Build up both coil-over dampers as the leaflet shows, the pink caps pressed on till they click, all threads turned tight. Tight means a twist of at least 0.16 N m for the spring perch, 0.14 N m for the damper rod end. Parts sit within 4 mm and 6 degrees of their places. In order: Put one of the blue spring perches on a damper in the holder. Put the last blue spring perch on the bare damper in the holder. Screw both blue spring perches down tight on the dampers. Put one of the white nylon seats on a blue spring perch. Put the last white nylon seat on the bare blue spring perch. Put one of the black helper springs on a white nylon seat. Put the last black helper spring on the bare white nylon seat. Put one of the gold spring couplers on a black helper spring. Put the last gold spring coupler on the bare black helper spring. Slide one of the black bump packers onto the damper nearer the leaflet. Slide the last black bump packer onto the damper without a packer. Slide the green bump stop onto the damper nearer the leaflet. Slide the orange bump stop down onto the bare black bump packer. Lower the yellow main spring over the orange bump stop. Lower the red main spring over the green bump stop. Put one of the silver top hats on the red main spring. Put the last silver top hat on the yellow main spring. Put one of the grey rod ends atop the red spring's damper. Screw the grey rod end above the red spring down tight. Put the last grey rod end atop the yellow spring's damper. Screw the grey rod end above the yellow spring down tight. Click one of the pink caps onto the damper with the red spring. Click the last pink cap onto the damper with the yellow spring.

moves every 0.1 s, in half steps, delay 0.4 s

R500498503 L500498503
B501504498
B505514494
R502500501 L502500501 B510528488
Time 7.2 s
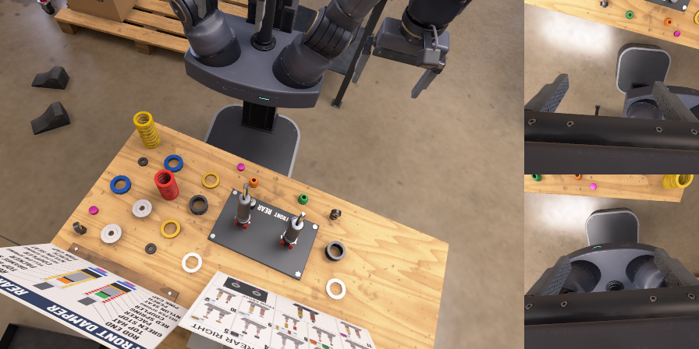C563 R494619399500600500404500526110e451576463 L572621362500600500404500526110e590579436

B514541482
B517550478
B519556475
B519556475
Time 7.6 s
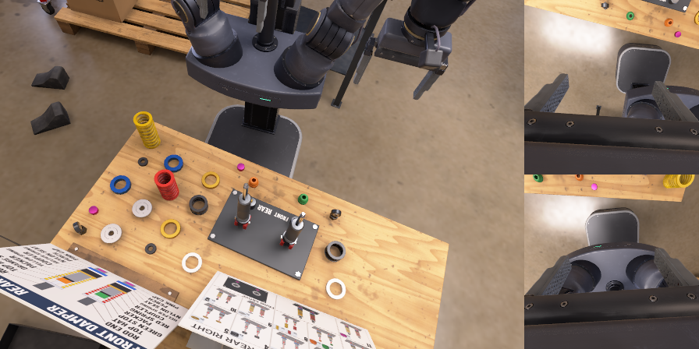C563 R496618398500600500404500527110e453576462 L573621360500600500404500528110e592579434

B519554475
B518549478
B513538483
B509527488
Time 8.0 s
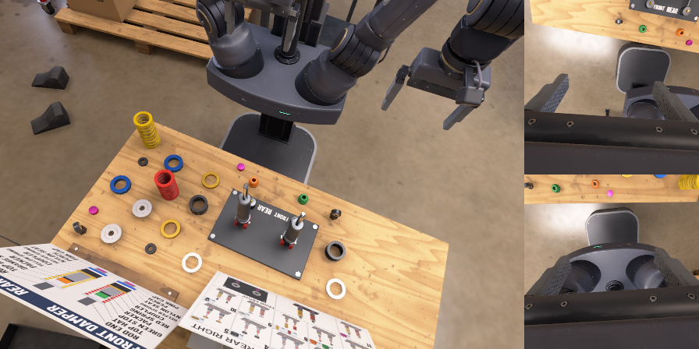C563 R512619384500600500406500535110e475576451 L587621340500600500406500535110e611579413

B504512494
hold
hold
hold
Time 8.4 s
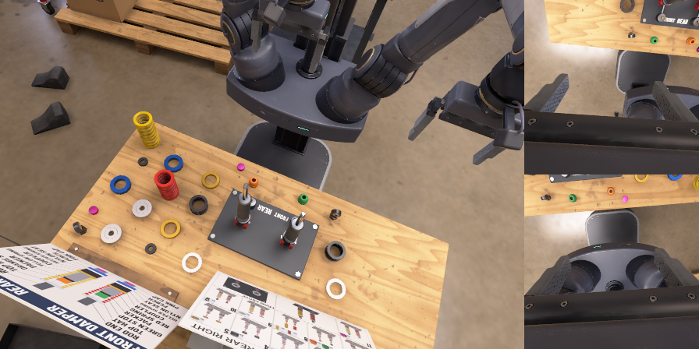C563 R522619374500600501408500539110e487576444 L594622326500600501408500540110e621579399

hold
hold
hold
hold
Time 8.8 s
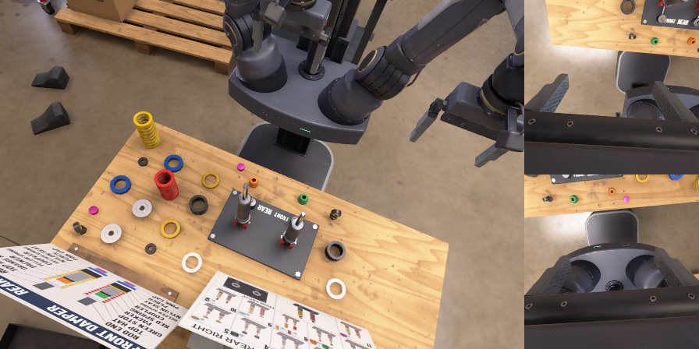C563 R522619374500600500408500540110e489576443 L594621326500600500408500540110e623579396

R500502503 L500500503
R500510503e500512500 L500510503e500512500
R500524503e500526500 L500524503e500526500
R499538504e500538500 L500538503e500538500
R500550503e499542502 L500548503e502542501
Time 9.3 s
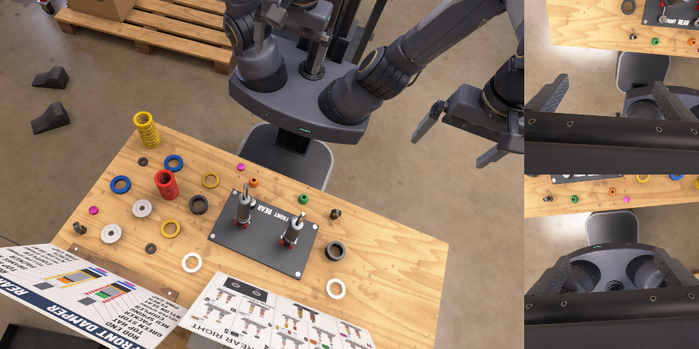C563 R523619373500600500408500540110e490576442 L594621325500600500408500540110e623579396

R499552502e499544502 L497552503e502542501
R499544502e500542500 L499544502e500540500
R499538504e500540500 L500538503e500540500
R499536504e500540500 L500536503e500540500
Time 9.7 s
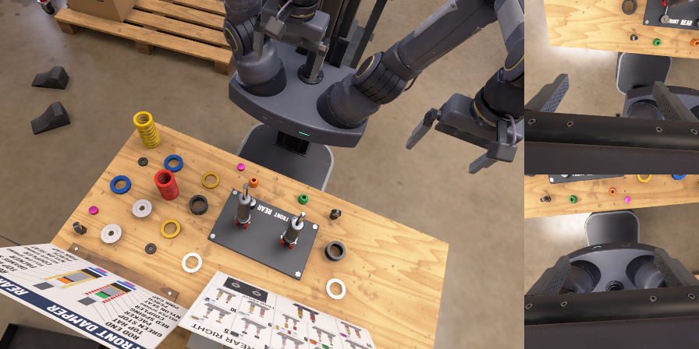C563 R523627373500600500408500540110e489583443 L595630325500600500408500540110e623586397

R500536503e500540500 L499536504e500540500
R500540503e500542500 L500538503e500542500
R500540503e500542500 L500538503e500542500
R500540503e500542500 L500540503e500542500
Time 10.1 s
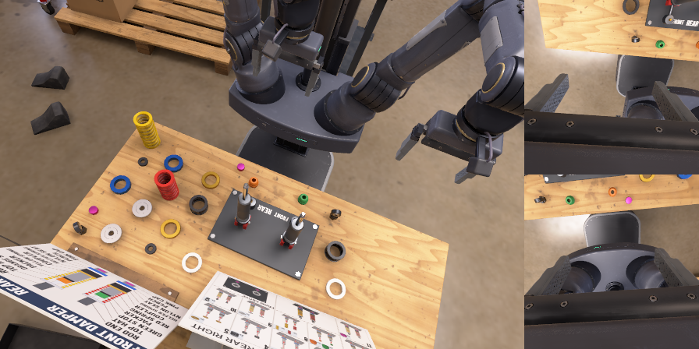C563 R523636373500600500408500540110e489589443 L594638325500600500408500540110e623593397

R499534502e501540498 L500534503e500540500
R499524502e501538498 L500522503e500538497
L499510502
hold
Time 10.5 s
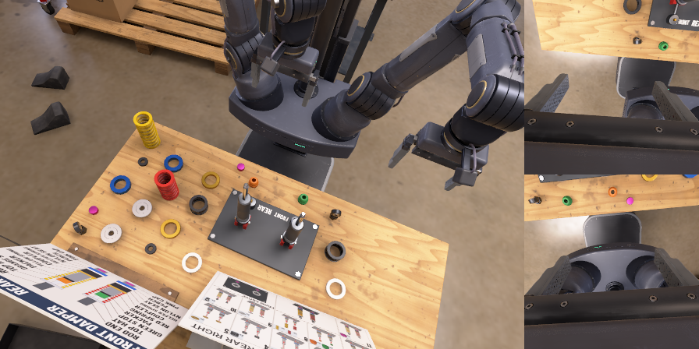C563 R523644373500600500408500540110e489598443 L594647325500600500408500540110e623602397

hold
hold
hold
hold
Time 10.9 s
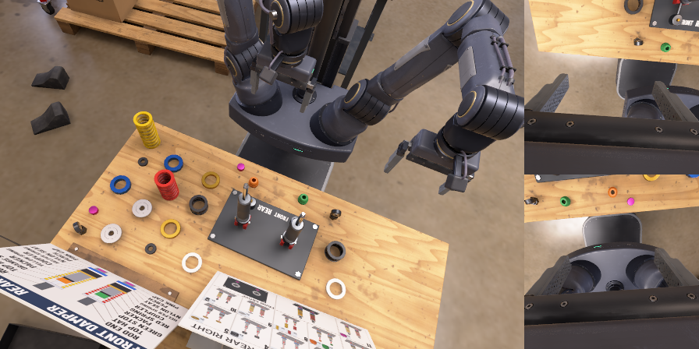C563 R523648373500600500408500540110e490605442 L594651325500600500408500540110e623609396

Re491502495
Re482504490
Re479506488
Re481506489
Re479506488
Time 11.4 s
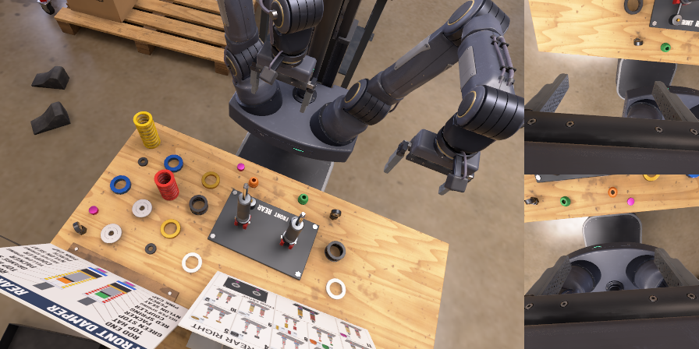C563 R523649373500600500408500540110e489605442 L594651325500600500408500540110e623609396

Re480506486
Re480508486
Re479508485
Re477508484
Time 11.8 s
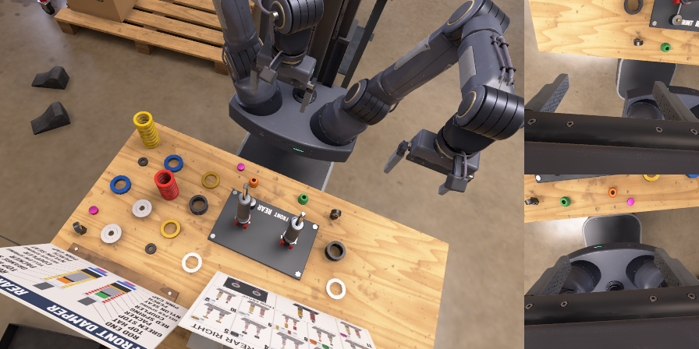C563 R523649373500600500408500540110e484607439 L594651325500600500408500540110e623609396

Re478510482
Re477512481
Re477512478
Re475514477
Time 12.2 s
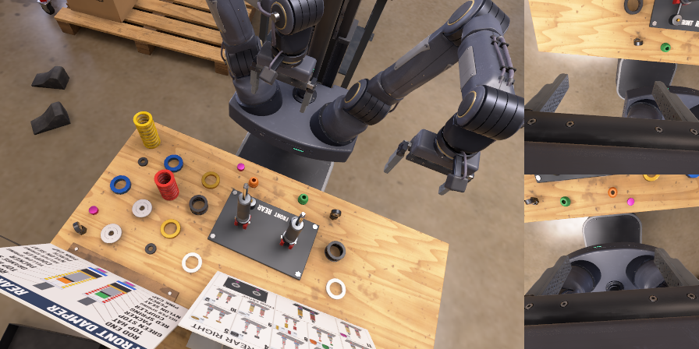C563 R523649373500600500408500540110e480608436 L594651325500600500408500540110e623609396

Re476516472
Re475518471
Re473520467
hold
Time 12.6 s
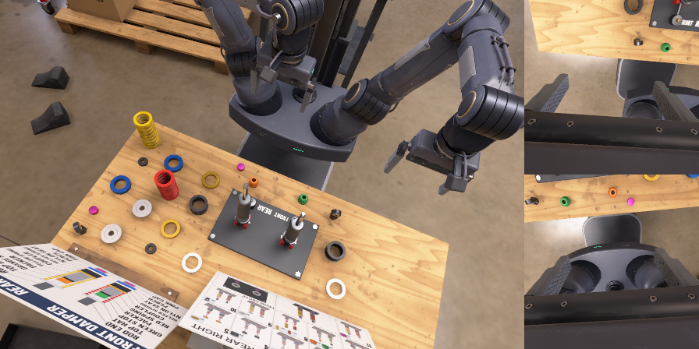C563 R523649373500600500408500540110e476610433 L594651325500600500408500540110e623609396

hold
hold
R473506498496502502500e487502515 L475508511497502500500
R442516491492506504500 L448520519495504503500
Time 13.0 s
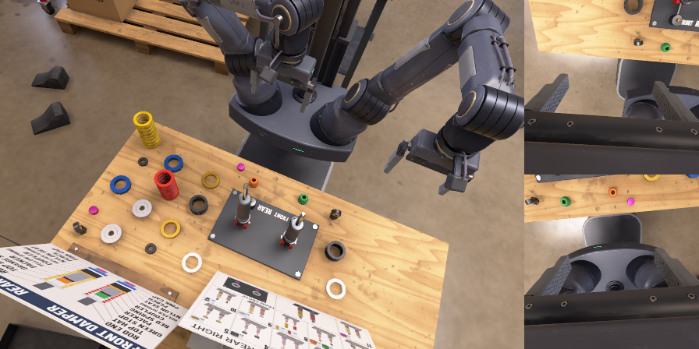C563 R523649373500600500408500540110e471614427 L594651325500600500408500540110e623609396

R418524486488510505500 L423530527491506505500
R405528483484512507500 L413538529488508505500
R396532481481512510500 L405544533488510505500
R394534480480514512500 L405544533488510508500
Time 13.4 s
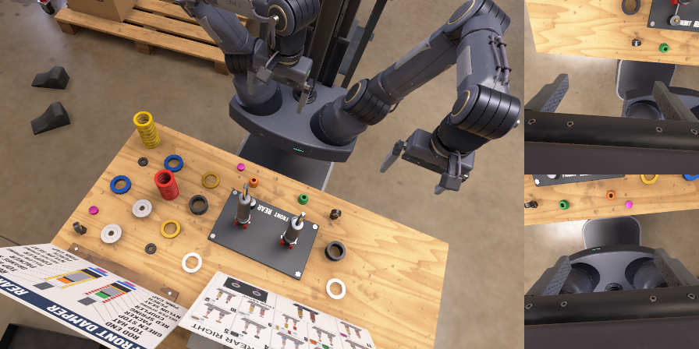C563 R519650373499600498409500541110e469615427 L591653326500600499409500541110e623609397

R394534480481514513500 L406544531488508508500
R396532481481516513500 L406544531488508508500
R397530480480516512500 L408542530487510510500
R396532481478516513465 L406542531487512510500
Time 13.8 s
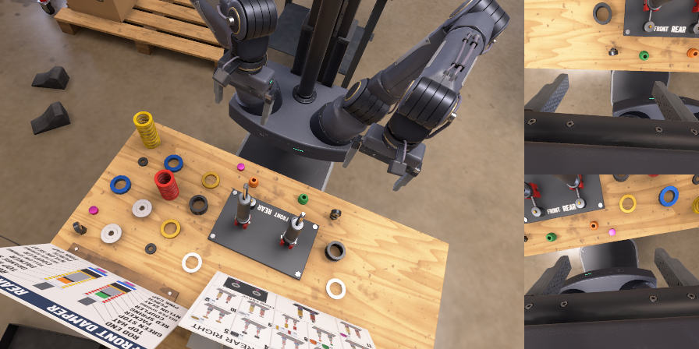C563 R498656368493599487413500549110e467613442 L572661332496599491411501547110e624609399

R396532481480514515500 L405542530485512508500
R397530480482514516500 L406542531485510511465
R396530481480516517500 L405544530485510511500
R399528481480516517500 L408542530485512511500
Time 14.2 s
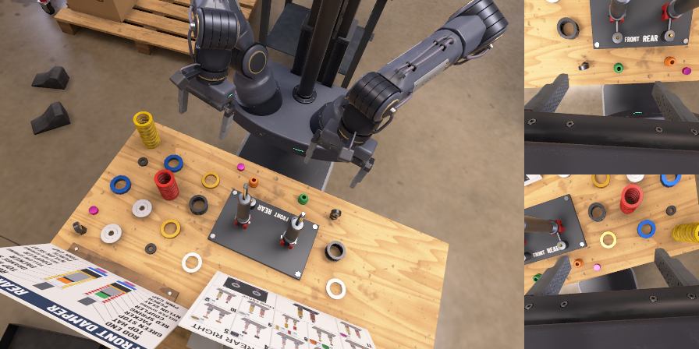C563 R473665363480594473420500560110e473610456 L549672340488597481415500553110e621609394

R396528481482516516500 L406542531485512511500e444500467
R396530481483516517500 L406540531487512513500
R395530483483514517500e460516482 L403542532487512513500
R398532482484514516500e454520480 L405542530488510511500
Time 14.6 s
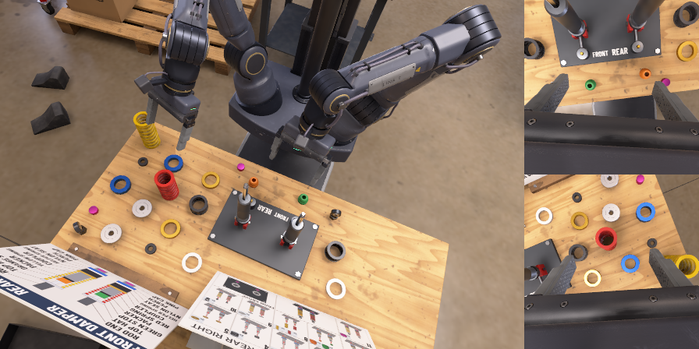C563 R450672359466587464427500568082e473610458 L529682346479594472420501560100e613609386

R402538483484514516500 L406542531488510511500
R413544482487512515500 L408542530487510513500
R441552487490508512500 L408542530487512513500
R472554493494506508500 L408540530488512514500
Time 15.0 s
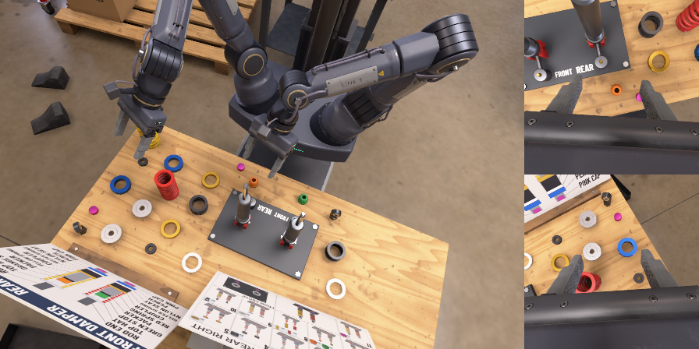C563 R430678355453579459434500575075e468612455 L511690352471589466425500566075e603609381

R493534496 L408540530488510514500
R501510498 L408540530490510512500
L406540531490510512500
L406540528490508512500
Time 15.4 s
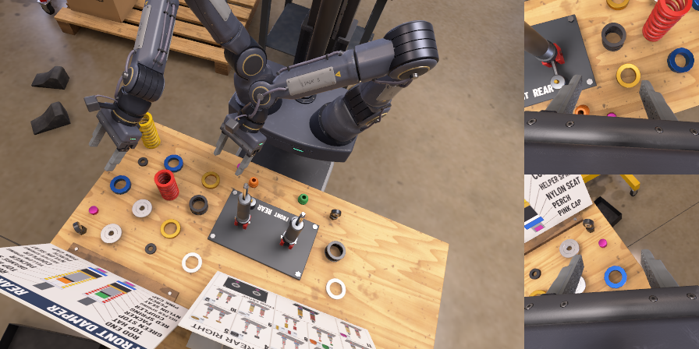C563 R413690353443570458440500580075e458618449 L488701359459583461431500572075e579612377

L406540528490508512500
L410538527490508512500e417546522
L425534524492506509500
L442528517494506508500
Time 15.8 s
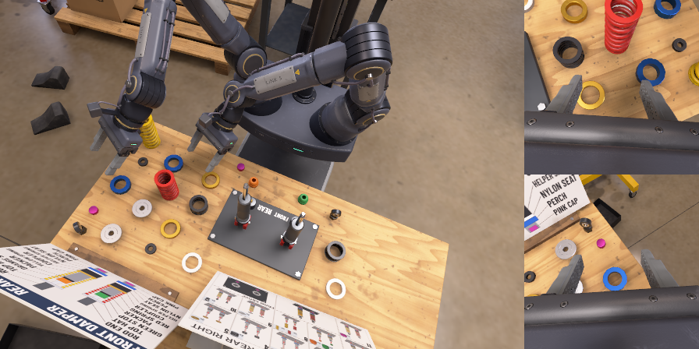C563 R413692352442570458441500580075e457618448 L467710366450576459436500577075e559618381

L468514507
hold
hold
hold
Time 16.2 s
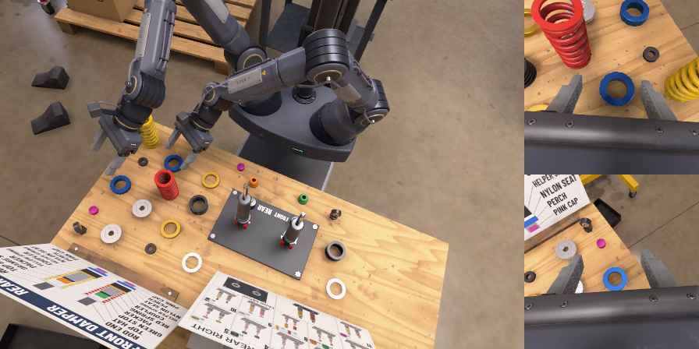C563 R413692352442570458441500580075e457618448 L452718371444571458440500580075e546625385

R502498501
hold
R502496501
R503496503 L503496500
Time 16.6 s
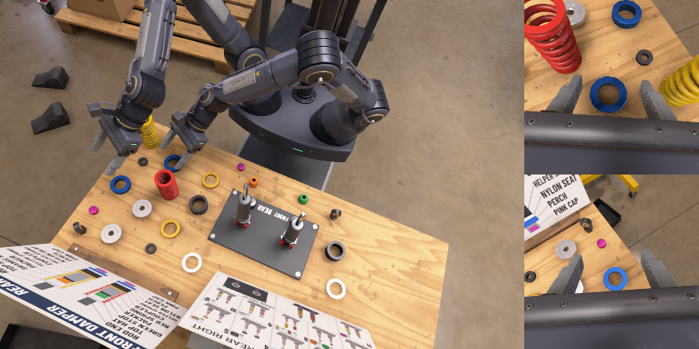C563 R413691352442570458441500580075e457618448 L449719372442570457441500581075e542628386

hold
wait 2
L503514500
L503532500
L504540501
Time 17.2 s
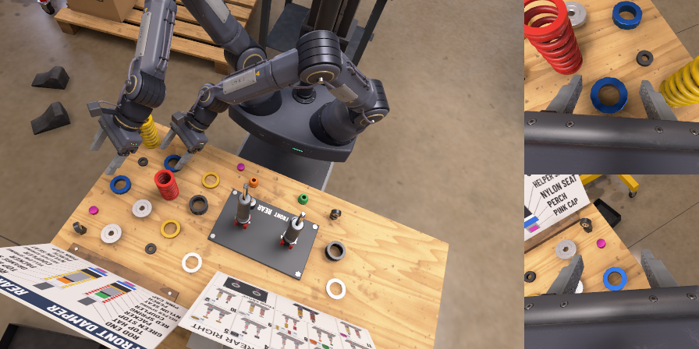C563 R413691352442570458441500580075e457618448 L449718372442570457441500581075e543627386

L503536500502500501470
L502522501
hold
L503500500
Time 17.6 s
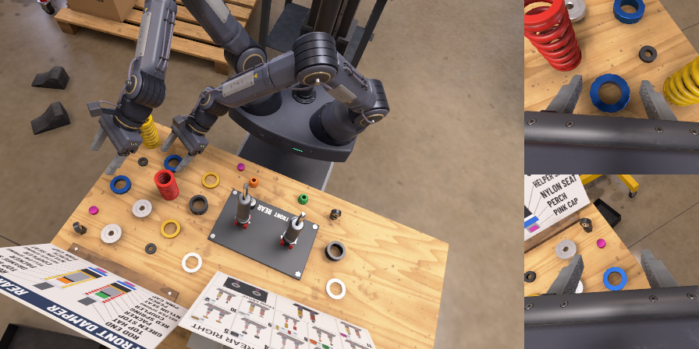C563 R413691352442570458441500580075e457618448 L449723372442570457441500581075e541629387

L503498500
hold
hold
L503490500
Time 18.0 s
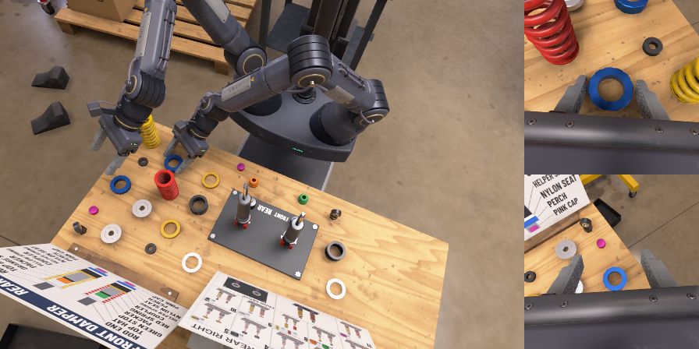C563 R413691352442570458441500580075e457618448 L449727372442570458441499581057e539631387

R502502501 L506480499
R503526500 L517456496
R503558500 L533434488500502500500
R503586500 L556426479500504500500
R503598500e450542466 L577434470500506500500
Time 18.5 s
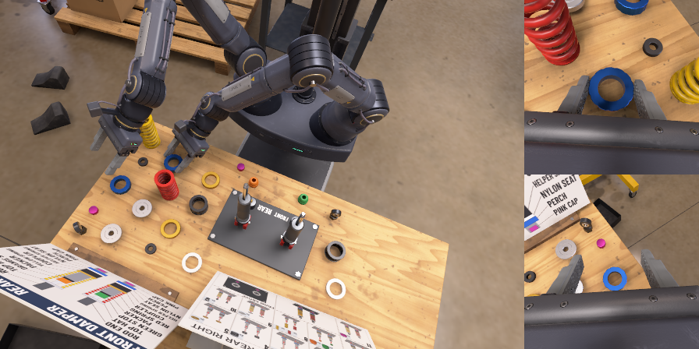C563 R413692352442570458441500580075e457618448 L450725371442570458441499581057e540630387

R503592500499500502500 L588440466500508500500
R503572500 L589444465498508499500
R504540501 L592442465500506500500
R502512501 L593442463500508500500
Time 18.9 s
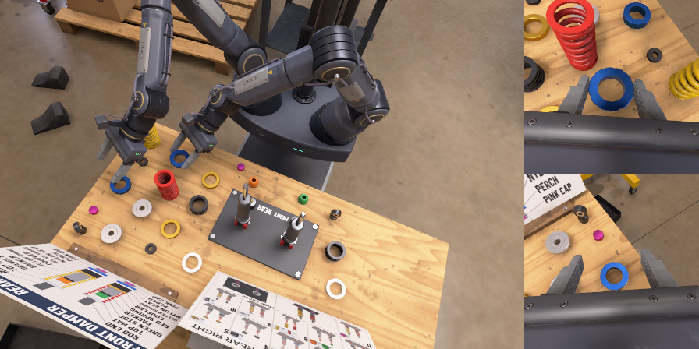C563 R413706352442570458441500580075e453622444 L458713368441570459443499582057e549623385

L595442464500508500500
L592444465500508500500
L592442465500508500500
L592442465500508500500
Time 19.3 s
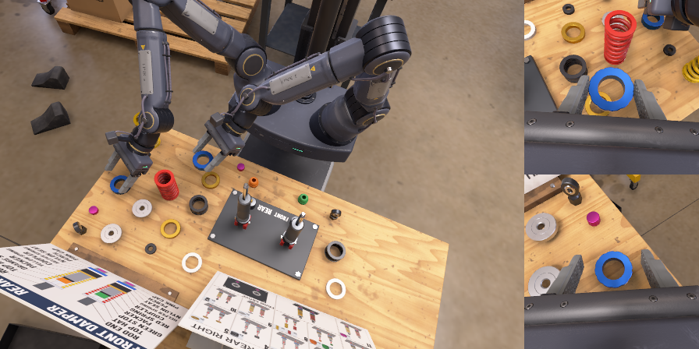C563 R413719352442569457441500580075e445629438 L477701360439569462447499585057e572613381

L588444466500508500500
L588446464500510500500
L584446461500510500500
L580446460500508500500
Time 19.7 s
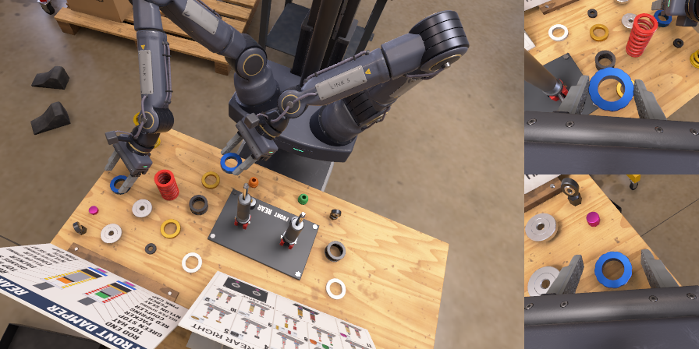C563 R413719352442569457441500580075e445629439 L499688351436569466453499588057e604608383

L575444453500508500500
L572440445500508500500
L565440432500508500500
L555444421500508500500
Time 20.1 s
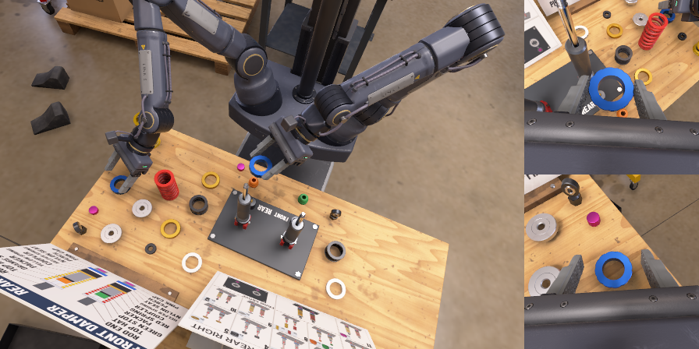C563 R413719352442569457441500580075e445629439 L515678344435570470458499591057e619609390

L543452411499508502500
L530458405499508502500
L519486417
L513520443498502499500
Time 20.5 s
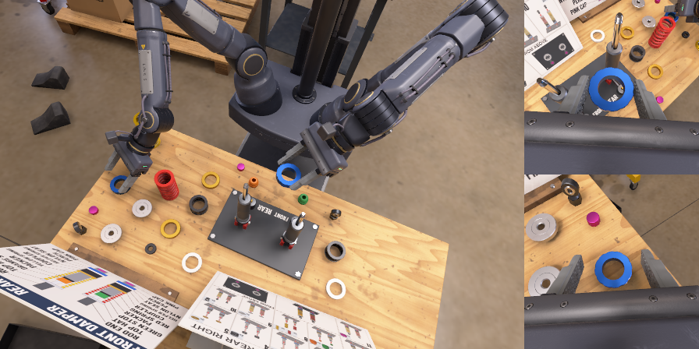C563 R413719352442569457441500580075e445629438 L531664329433570475464499593057e624609399

L507526472
L503512490
hold
hold
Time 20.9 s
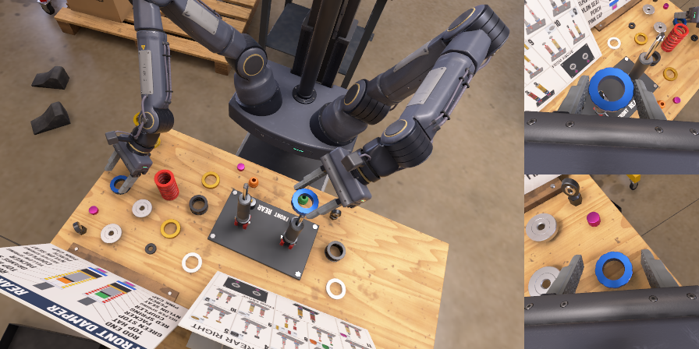C563 R413719352442569457441500580075e445629438 L535661313432570478468499595057e621610390

hold
hold
hold
L499498504
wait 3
R502514501 L503524503
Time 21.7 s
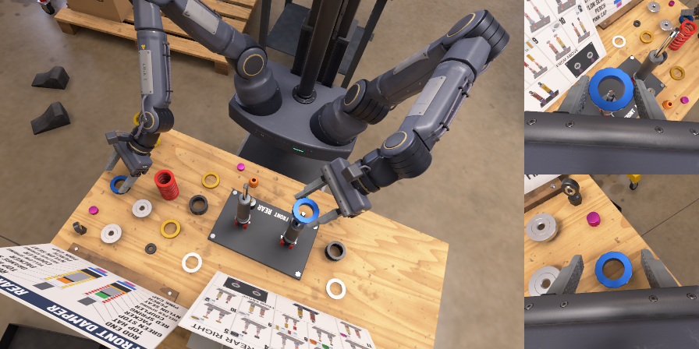C563 R413719352442569457441500581075e445629439 L535663311432570477468500595057e621610387

R502532501 L502550501
R502540501 L500572500
R500536503500500500470 L502584501
R500522503 L503574503
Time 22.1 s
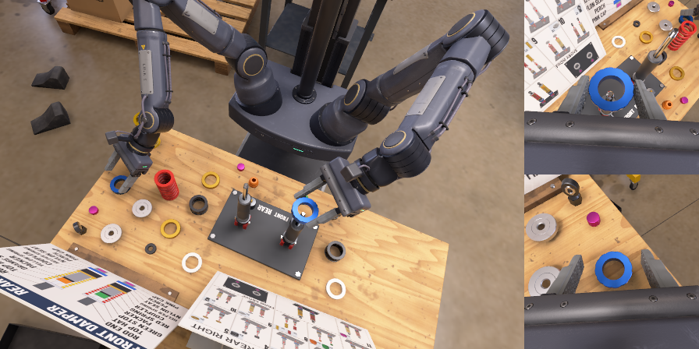C563 R413719352442569457441500581075e445629439 L535663311432570477468500595057e621610387

L503560503
R502500501 L502558504
L500566503
L502582501
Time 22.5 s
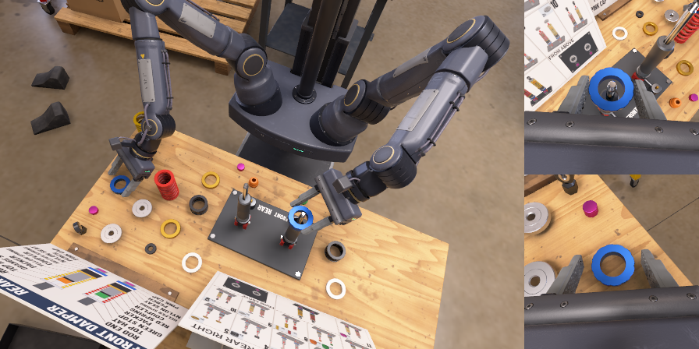C563 R413727352442570457441500581075e441635436 L535680311432570477468500595057e620612382

L502592501
R500492500 L502578501
R500480500 L500560503
R502456501 L500534503
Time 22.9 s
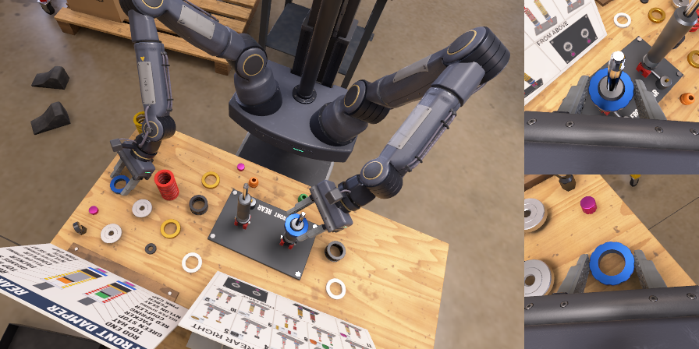C563 R413727352442570457441500581057e440635435 L535694311432570477468500595057e620615374

R502432501 L500514503500502500500
R503412500500496500500 L500502503500516500500
R508398496500490500500 L499500504500530500500
R526398491500484500500 L499500504500536500500
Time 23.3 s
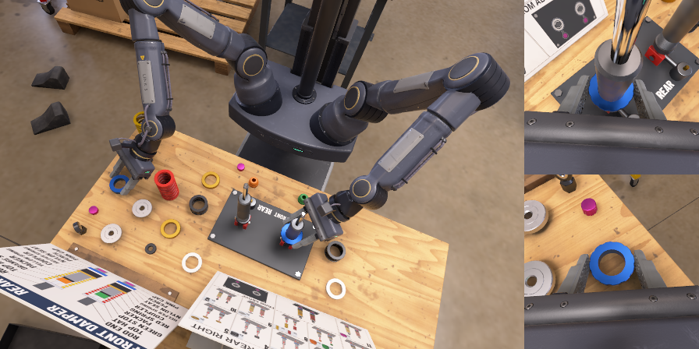C563 R413725352442570457441500580057e443632437 L535710311432570477468500595057e621620365

R546406486500478500500 L499500504500536500510
R563418480500474500500 L500500503500522500504
R577428476500470500500e532478527 L500498503
R584436474500470500500e525484523
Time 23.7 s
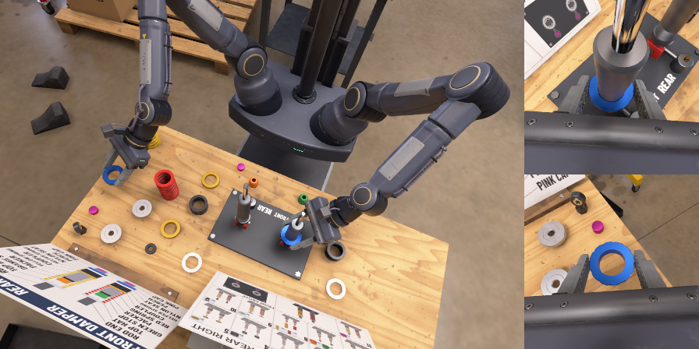C563 R414708352444570456438500578057e451624443 L535711311430570485479500598057e622622363

R587436474500468500500 L502498501500500503500
R586438472500468500500 L503502500500500513500
R588436472500466500500 L504504501498500522500
R589438475500466500500 L504506501500500526500
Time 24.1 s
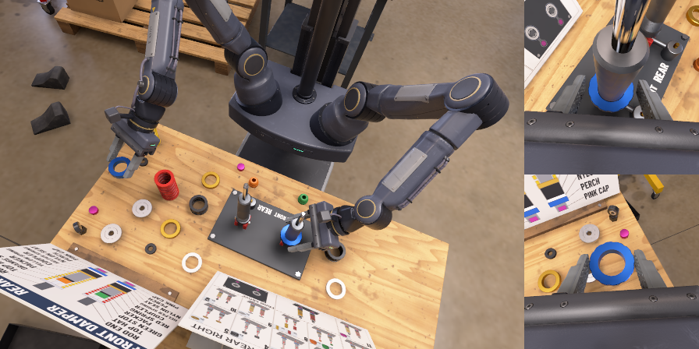C563 R427690347453570446424500566057e460616450 L535711311428570497496500600066e622625359

R587436476500466500500 L504506501498500527500
R587438474500468500500 L505506507498500527500
R590438473498466499500e486506491 L499506510500500526500
R591442475498468499500 L469502506500500516500
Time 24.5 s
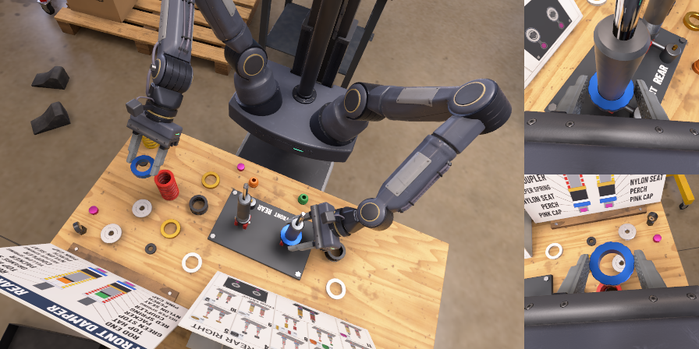C563 R448675340469570435410500543057e467613454 L536712311421562497496500600061e629631356

R590448476500470500500 L442500504
R597458474500468500500 L451498496
R598472473500470500500 L486498488
R604488472498472499500 L532498490e507492511
